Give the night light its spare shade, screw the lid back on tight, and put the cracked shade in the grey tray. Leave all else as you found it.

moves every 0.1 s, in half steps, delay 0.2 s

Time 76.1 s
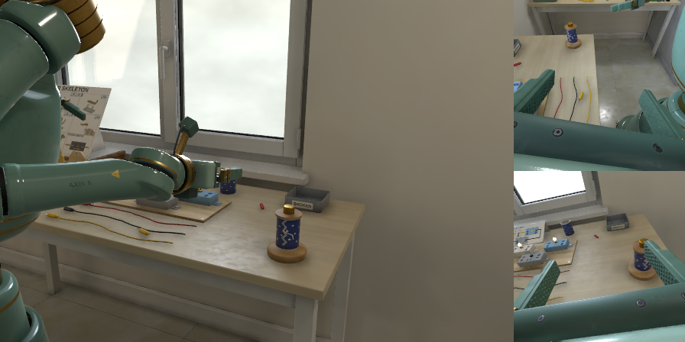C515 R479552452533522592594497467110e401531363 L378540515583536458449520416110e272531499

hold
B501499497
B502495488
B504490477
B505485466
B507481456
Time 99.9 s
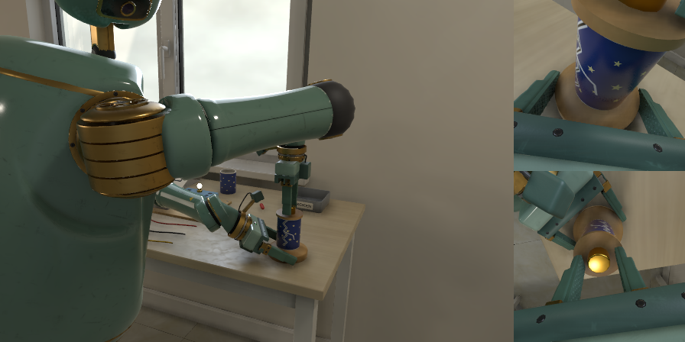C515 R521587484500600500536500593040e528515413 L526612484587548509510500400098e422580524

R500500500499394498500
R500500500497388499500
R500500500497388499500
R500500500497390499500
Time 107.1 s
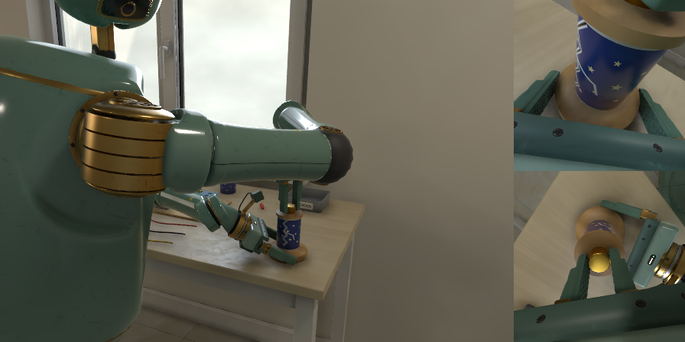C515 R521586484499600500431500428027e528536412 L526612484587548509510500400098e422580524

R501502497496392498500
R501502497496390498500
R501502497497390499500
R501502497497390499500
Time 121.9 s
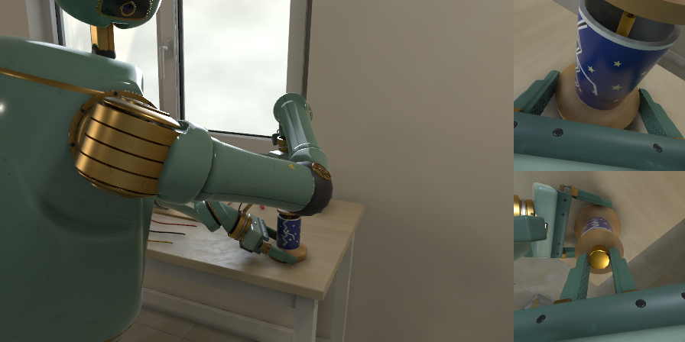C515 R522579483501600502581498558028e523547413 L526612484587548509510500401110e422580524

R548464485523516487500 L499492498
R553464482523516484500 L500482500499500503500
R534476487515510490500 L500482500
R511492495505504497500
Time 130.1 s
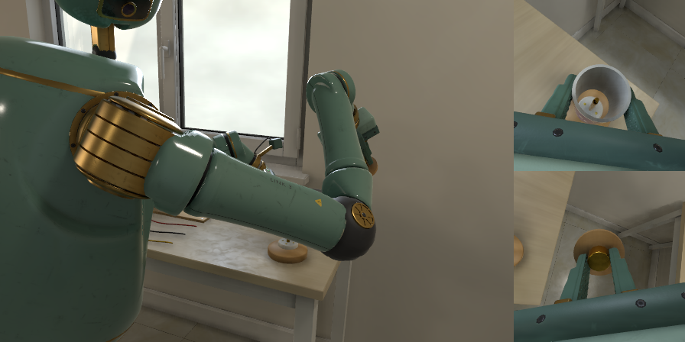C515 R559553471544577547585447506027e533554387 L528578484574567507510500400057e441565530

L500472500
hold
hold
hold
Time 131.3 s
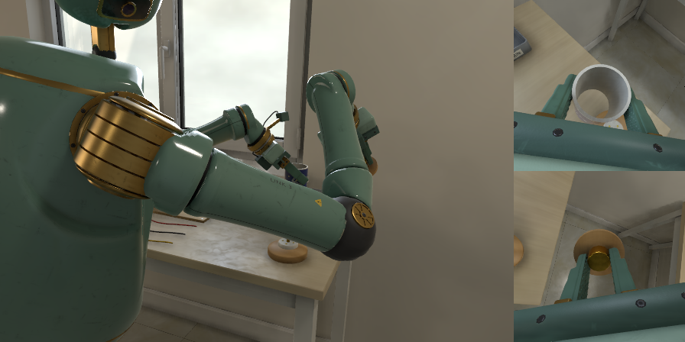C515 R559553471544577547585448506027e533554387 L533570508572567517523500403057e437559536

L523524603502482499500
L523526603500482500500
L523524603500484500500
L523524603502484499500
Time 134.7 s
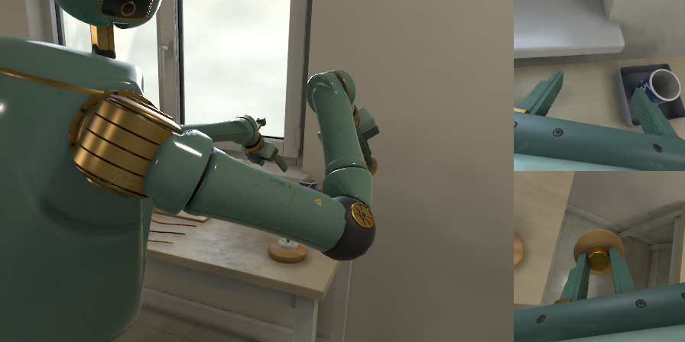C515 R559553471544577547585448506027e533554387 L513585590548567557577500436090e413553546

L397506540499484503500
L400508538499486503500
L410512531498488501500
L433510523498490501500
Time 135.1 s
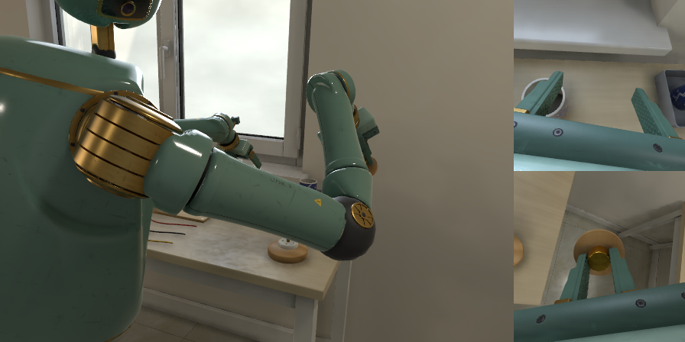C515 R559553471544577547585448506027e533554387 L490586598540568561584500446090e396547548

L458506516500492500500
L479502509
hold
hold
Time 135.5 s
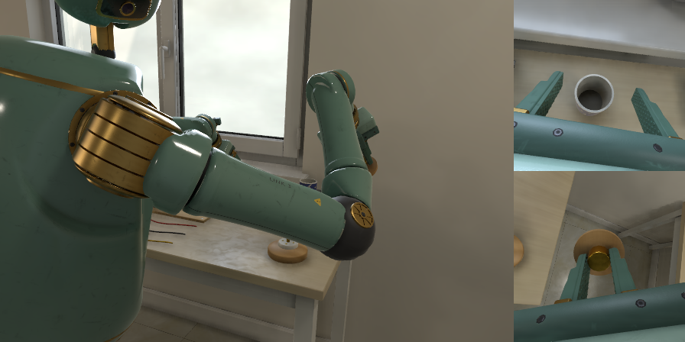C515 R559553471544577547585448506027e533554387 L478588603536568564587500451090e389542548

hold
L503510501
L504522502
L507534503
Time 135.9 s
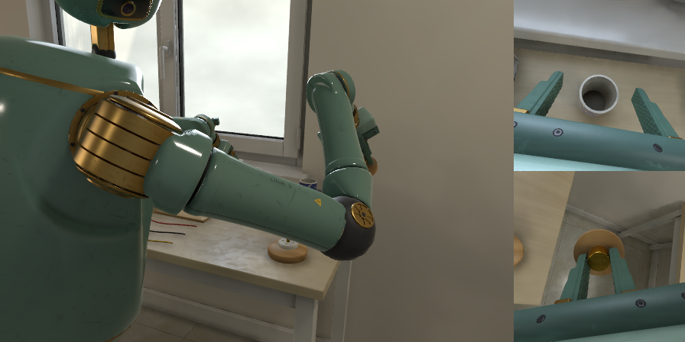C515 R559553471544577547585447506027e533554387 L478589603536568564587500451090e389543548

L509544506
L507546507
L506540506
L502528503
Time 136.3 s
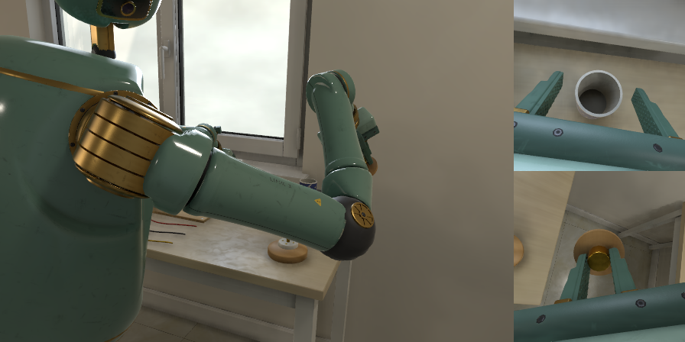C515 R559553471544577547585448506027e533554387 L479598605535568564587500451090e392548547

L501516502
L500506500
hold
hold
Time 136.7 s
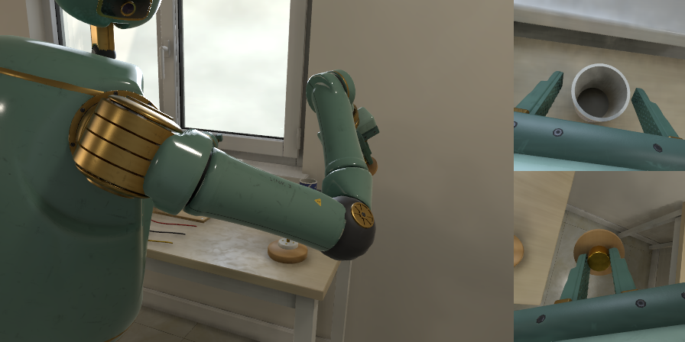C515 R559553471544577547585448506027e533554387 L480602606536568564587500451090e394550547

L498498501500500500461
hold
hold
hold
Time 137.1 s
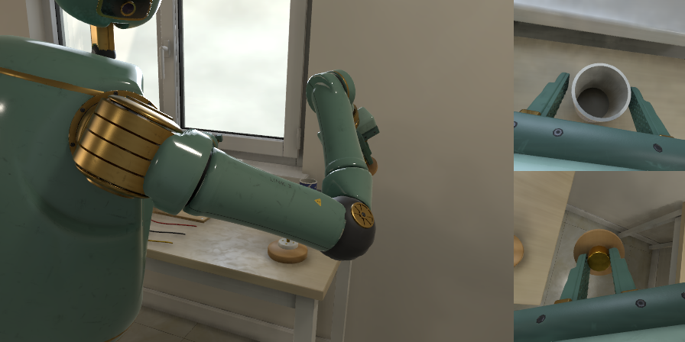C515 R559553471544577547585448506027e533554387 L480602606536568564587500451057e394550547

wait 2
L501484494500502500500
L505468489500506500500
L511452473500512500500
L518446452500518500500
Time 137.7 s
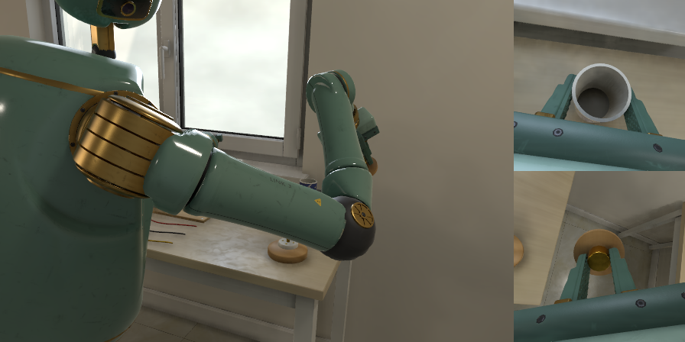C515 R559553471544577547585448506027e533554387 L480600605536568563587500450057e393549547

L527452429500520500500
L535464412500522500500
L541472403500522500500
L542474397497522499500
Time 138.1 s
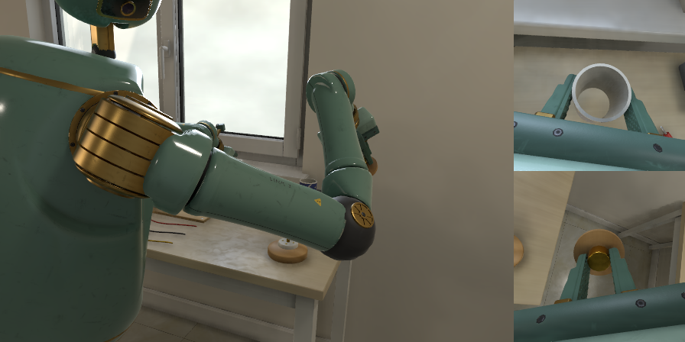C515 R559553471544577547585447506027e533554387 L485590593544568558579500439057e390544548

L541474396497524499500
L541476396500524500500
L541476396500522500500
L541474396500522500500
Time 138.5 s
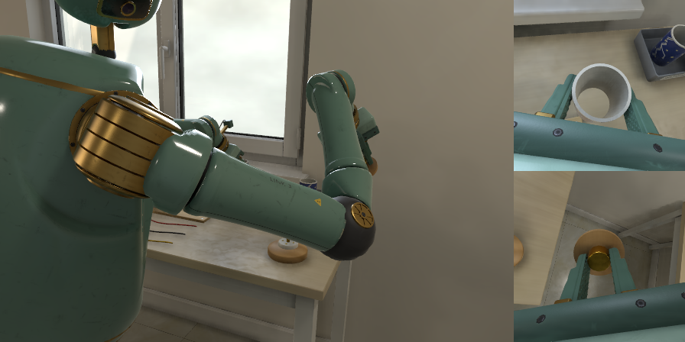C515 R559553471544577547585448506027e533554387 L494584571553568550568500426057e393546548

L541476396500522500500
L539476397499522498500
L540474398497522499500
L539474397498522501500
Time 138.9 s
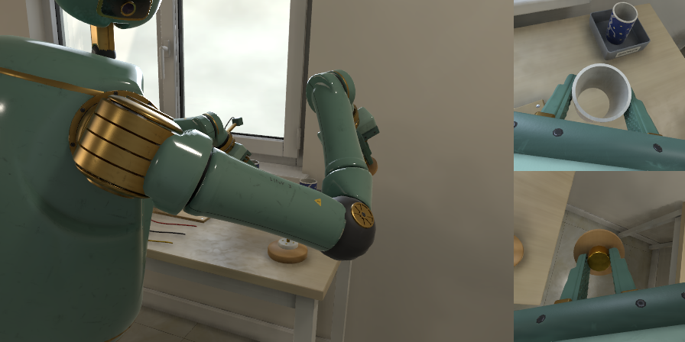C515 R559553471544577547585448506027e533554387 L503579548561568540555501416057e402552547

L539474397500522500500
L539474397499522498500e569526481
L538474398499522498500e573524476
L538476398500524500500
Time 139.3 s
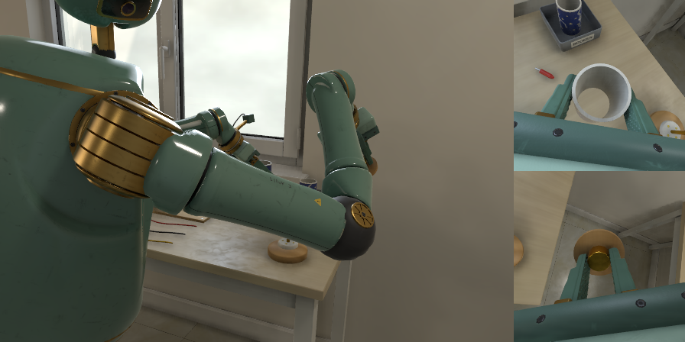C515 R559553471544577547585448506027e533554387 L512574526567569529540500408057e417557544

L539478397500524500500
L537482396500522500500
L535488402499520498500
L531492410499518498500
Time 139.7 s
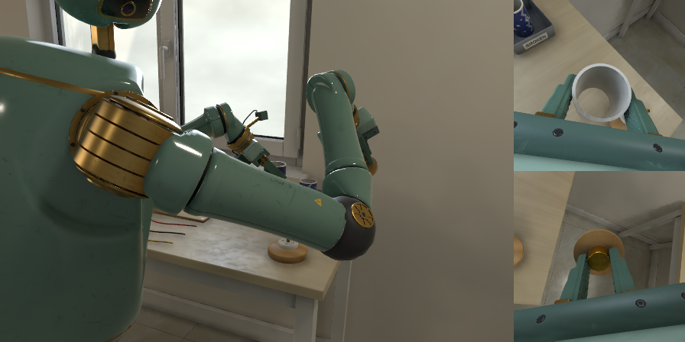C515 R559553471544577547585448506027e533554387 L520569503571569517523500403057e434560537

L524496431500514500500
L514498457500510500500
L506498479
hold
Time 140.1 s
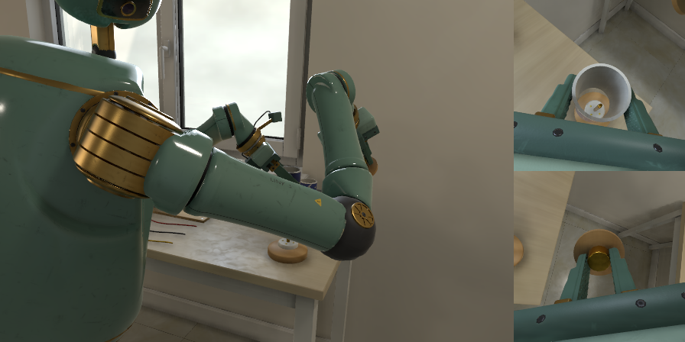C515 R559553471544577547585448506027e533554387 L527568486572569509512500401057e445561531

hold
hold
L499512498e494514494
L499528498
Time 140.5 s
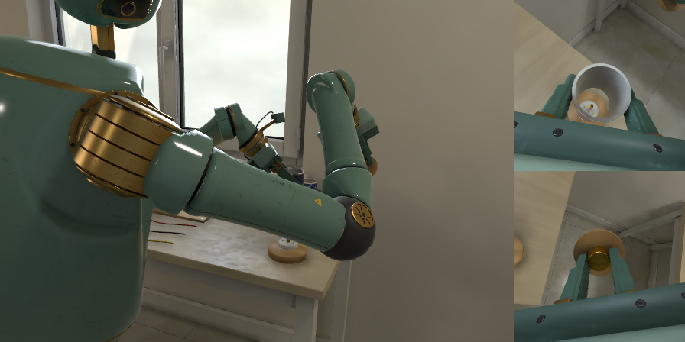C515 R559553471544577547585448506027e533554387 L527568484572569508510500401057e445561530

L498550501
L498570501
L497580499
L497578499
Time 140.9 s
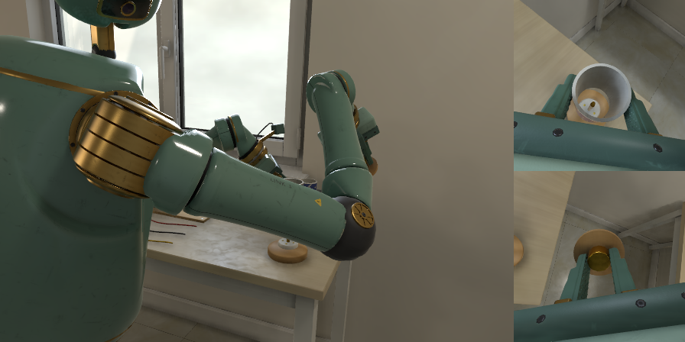C515 R559553471544577547585448506027e533554387 L527579484572569508511500401057e441566529

L497562499
L497544499
L497528499
L499518498
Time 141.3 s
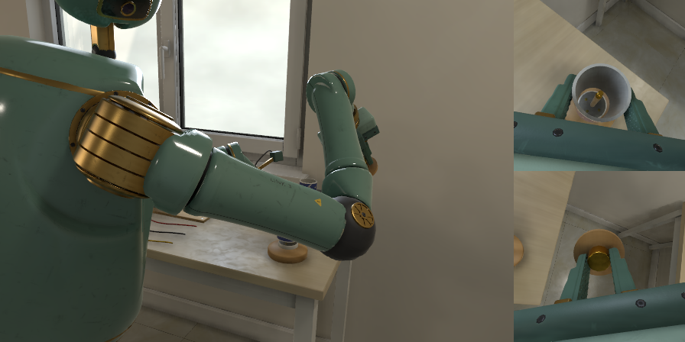C515 R559553471544577547585448506027e533554387 L527593484572569508511500401057e435571528

L499510498
L499506498500502500540
L499502498500502500540
L498498501500500500540
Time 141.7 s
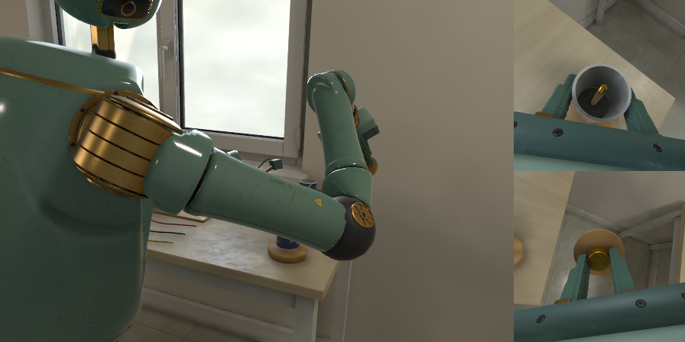C515 R559553471544577547585448506027e533554387 L527596484572569507510500400069e434572528

L498498501500498500512
hold
hold
hold
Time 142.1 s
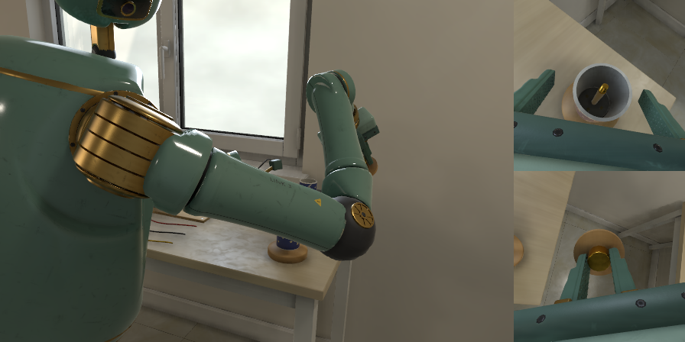C515 R559553471544577547585448506027e533554387 L527597484572569508511500401110e434572528

hold
R491504501497498502500 L499506498501500494500
R480510506492494506500 L497514499501500490500e478516496
R467518512487490509500 L496524501502500482500
R455528516481486511500 L494532499504500473500
R449534517476484514500 L493538497501500473500
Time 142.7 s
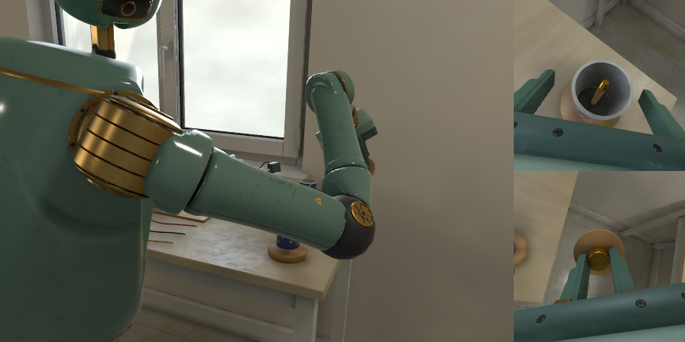C515 R556555472540580545586450511027e533553389 L527599484576565508511500401110e430575527

R446534519475484517500 L493538497502500477500
R445534518475484517500 L494534499503502486500
R445534518474482515500 L496530498502502492500
R443532519474482515500 L497520499
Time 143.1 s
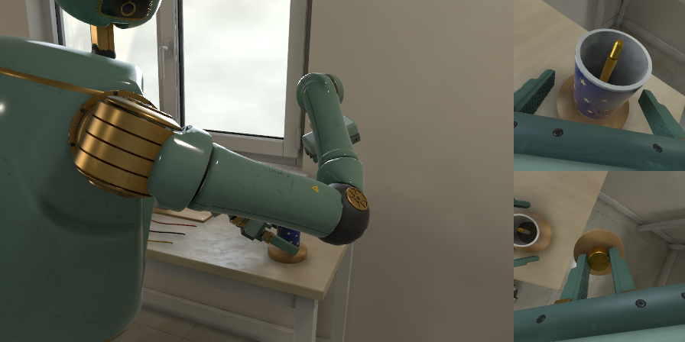C515 R545563476527590533588463529027e532549396 L526607484586550509510500401110e423580525

R443530519475482517500 L497512499
R443528519475482517500
R442524517476482514500 L499500498500500500460
R446520517477484513500 L500500500500500500460
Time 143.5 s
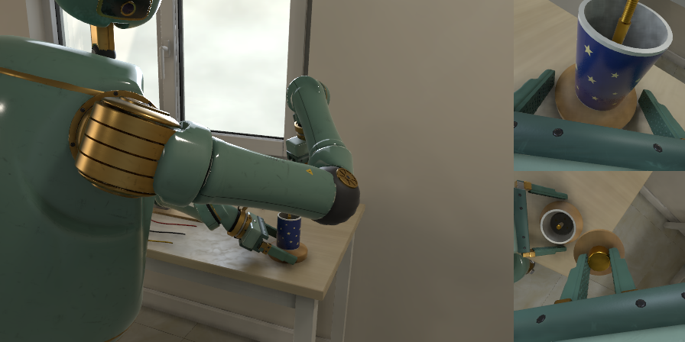C515 R533570480512598517586481547027e529545406 L525611484587548509510500400110e421581524

R454520514482488512500 L500500500500500500460
R468520509488492508500 L500500500500500500490
R482520505493496504500 L500500500498500501490
R492514503497498502500 L500498500498500501490
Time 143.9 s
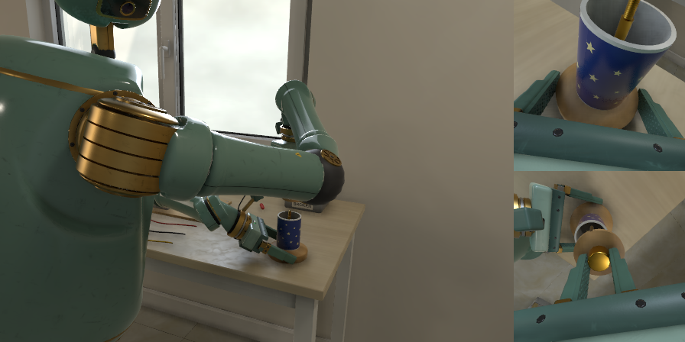C515 R523575483502600503582496557027e526542413 L525611484587548509510500400098e421581524

R498508501 L499500498500500500500
hold
hold
hold
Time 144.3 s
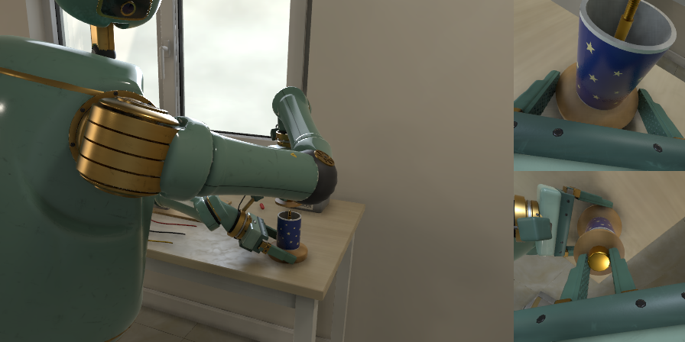C515 R520578484500600500581500559027e524543415 L525611484587548509510500400098e421581524

R501502497
R502508496
R502512496
R501514497
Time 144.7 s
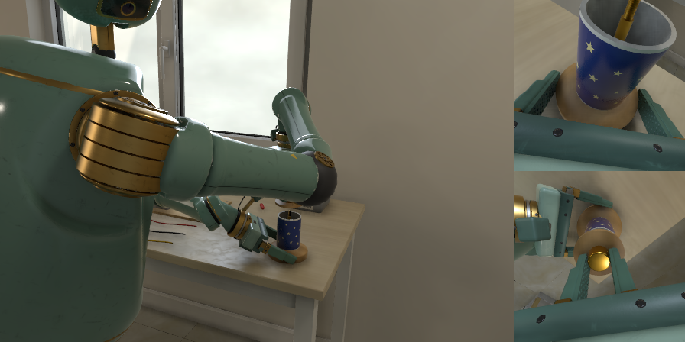C515 R521579484500600500581500559027e524544414 L525611484587548509510500400098e421581524

R501516497
R502516499
R500514500e493520500
R499512498e493518500
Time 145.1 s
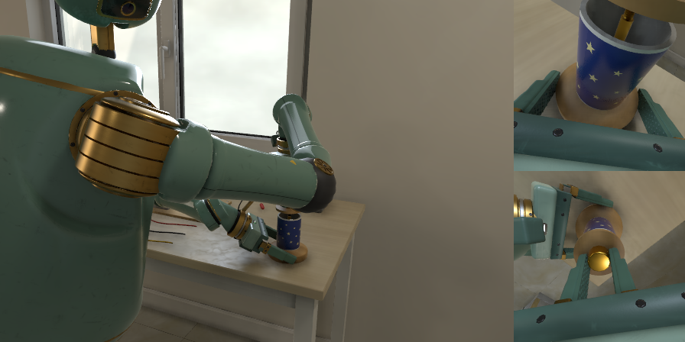C515 R521583483500600500581500559027e523547414 L525611484587548509510500400098e421581524

R499510498
R497506499
hold
L500500500
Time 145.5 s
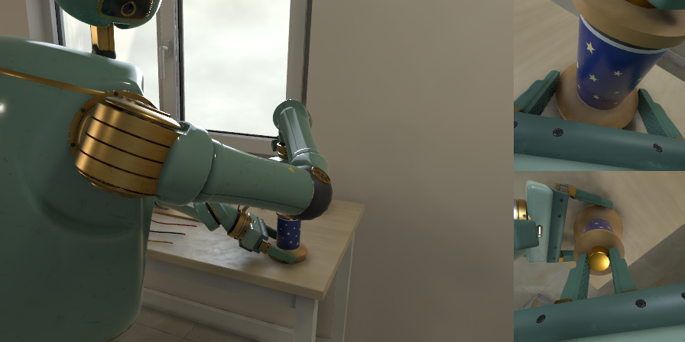C515 R521585483500600500581500559027e522550414 L525611484587548509510500400098e421581524

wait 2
R497502499500546500500
R497502499503592501500
R499500498503608501500
R499500498502610499500
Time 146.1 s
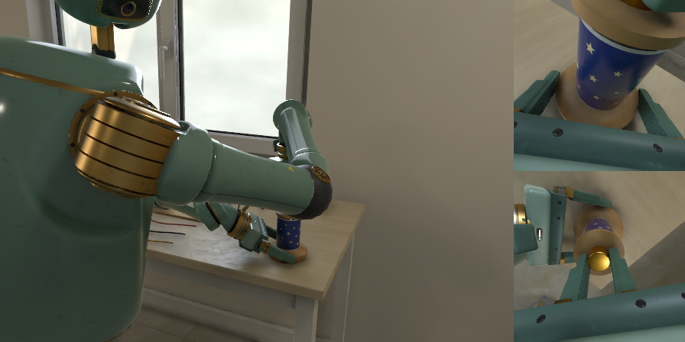C515 R521585483500600500592500538027e524547413 L525611484587548509510500400098e421581524

R498500501502610499500
R500500500503610498500
R500500500503610498500
R500500500502610499500e508482497
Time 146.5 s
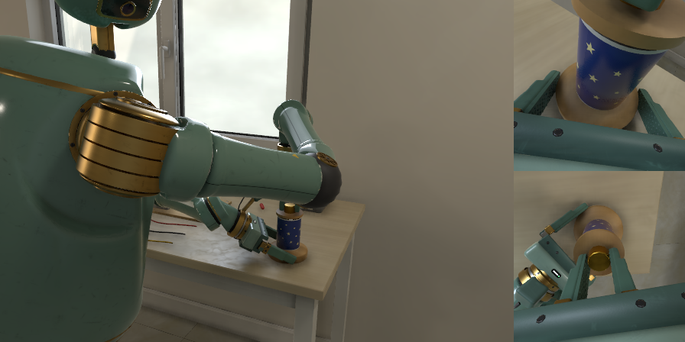C515 R521585483499600500590500457027e527542412 L525611484587548509510500400098e421581524

R500500500502610499500
R500498500503610501500
R500498500503610501500
R500498500503608501500
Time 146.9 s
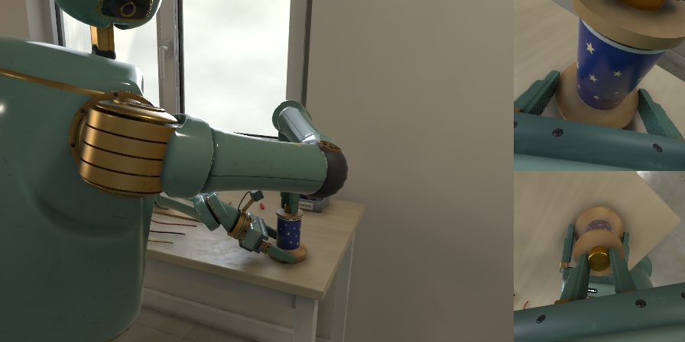C515 R521586484500600500528500404027e528537412 L525611484587548509510500400098e421581524

R500498500504608499500
R502498499503610498500
R502498499503610498500
R500498500504610499500
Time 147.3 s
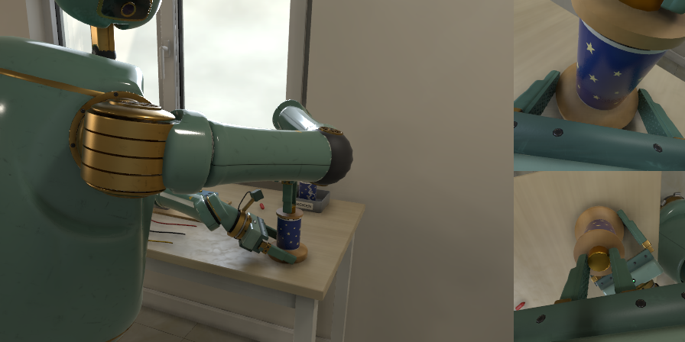C515 R521586484500600500448500415027e529531411 L525611484587548509510501400098e421581524

R500498500504610499500
R500498500502608499500
R499498498502608499500
R499498498502610499500
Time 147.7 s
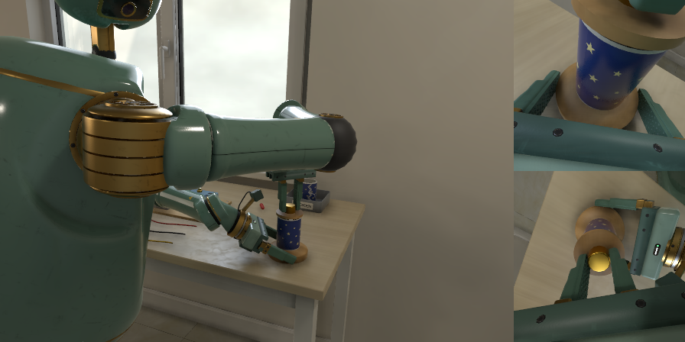C515 R521586484500600500402500482027e530525412 L526611484587548509510501400098e421581524

R499498498503610501500
R497498499503608501500
R497496499503608501500
R496496501503610501500
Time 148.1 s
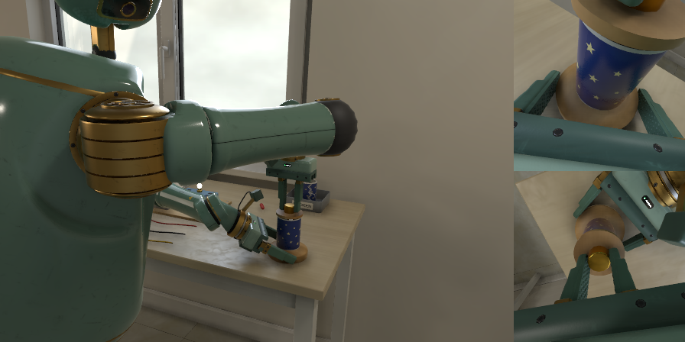C515 R521586484500600500421500561027e530519412 L525611484587548509510501400098e421581524

R496496501503610501500
R496496501503602501500
R497496502503562501500
R497496502503520501500
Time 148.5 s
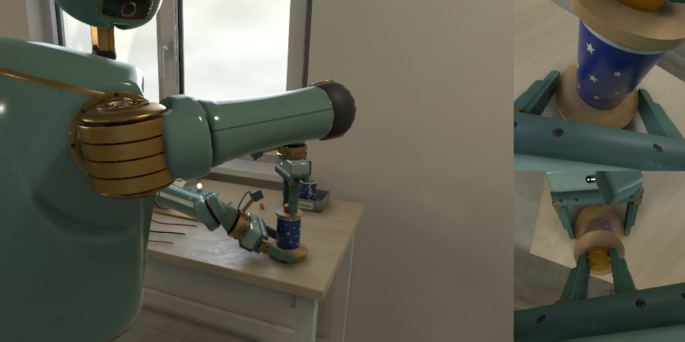C515 R521586483500600499492501600027e528512413 L525611484587548509510500401098e421581524

hold
hold
R497496502502454499513
R497496502500408500500
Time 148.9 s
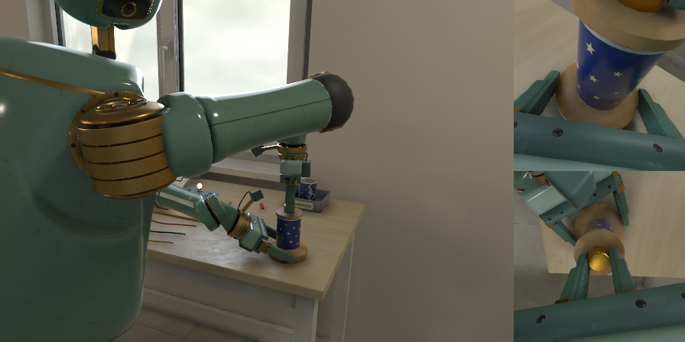C515 R521586483500600499510501599027e528512413 L525611484587548509510500401098e421581524

R498498501500392500500
R499500498498390501500
R499500498497392499500
R500500500499394498500
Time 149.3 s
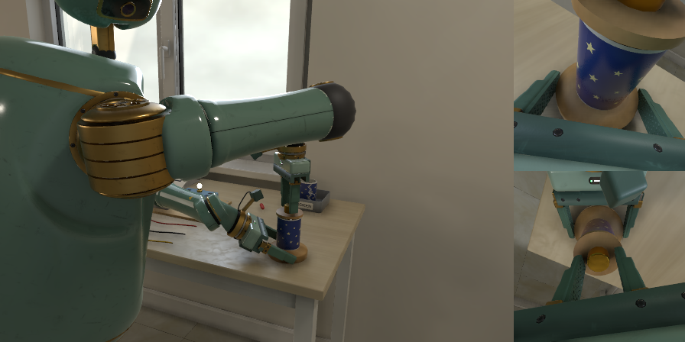C515 R521586484500600500448500585040e529518412 L525611484587548509510500401098e421581524

R500500500497392499500
R499500498497392499500
R497500499497392499500
R500500500499394498500
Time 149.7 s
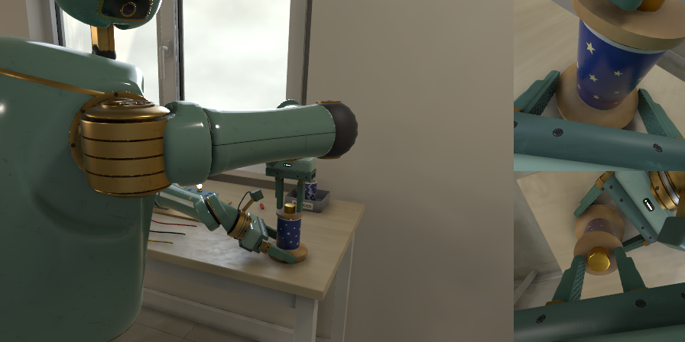C515 R521586484500600500402500520040e530524411 L525611484587548509510500401098e421581524

R500500500499394498500
R499500498497392499500
R499500498497392499500
R499498498497394499500
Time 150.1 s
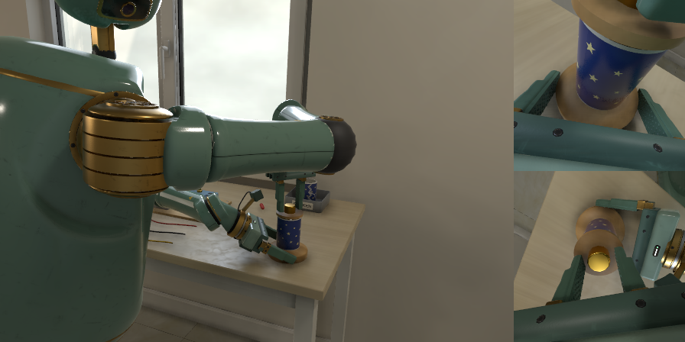C515 R521586484500600500419500442040e530530411 L525611484587548509510500401098e421581524

R499498498497394499500
R500500500499392498500
R500500500499392498500
R499500498497394499500
